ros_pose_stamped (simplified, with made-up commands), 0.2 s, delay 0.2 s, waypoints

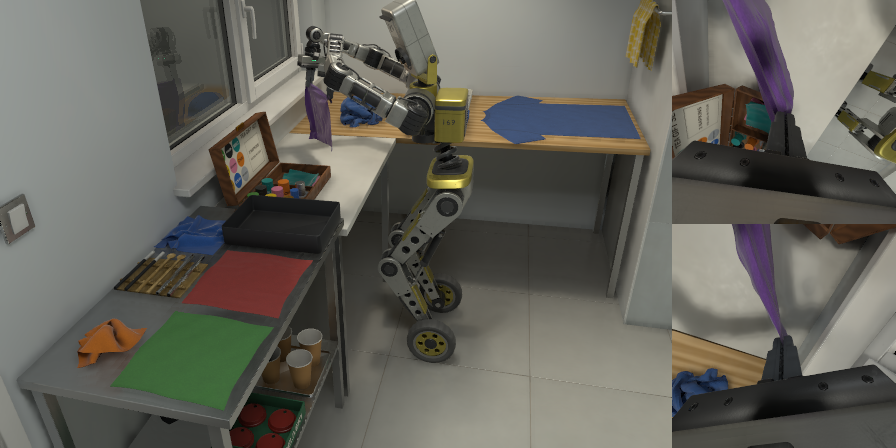R 560 -212 307, 15 12 -98, 74 64 19, 2. L 421 -50 307, 14 9 -99, -99 -8 -15, 2. Base. Camera -233 2149 959, 25 -84 -48, -96 -26 -5
right_pose: {position: {x: 0.5602, y: -0.2120, z: 0.3069}, orientation: {x: 0.415, y: 0.905, z: 0.086, w: 0.043}}
right_gripper: {position: 0.0021}
left_pose: {position: {x: 0.4211, y: -0.0501, z: 0.3071}, orientation: {x: -0.734, y: 0.674, z: -0.020, w: 0.083}}
left_gripper: {position: 0.0019}
base: {forward: 0.0000, left: 0.0000, turn_left: 0.000}

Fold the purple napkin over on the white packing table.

right_pose: {position: {x: 0.5608, y: -0.2222, z: 0.3089}, orientation: {x: 0.505, y: 0.854, z: 0.107, w: 0.064}}
right_gripper: {position: 0.0028}
left_pose: {position: {x: 0.4571, y: -0.0301, z: 0.3071}, orientation: {x: -0.657, y: 0.744, z: -0.028, w: 0.115}}
base: {forward: -0.0002, left: 0.0000, turn_left: 0.000}
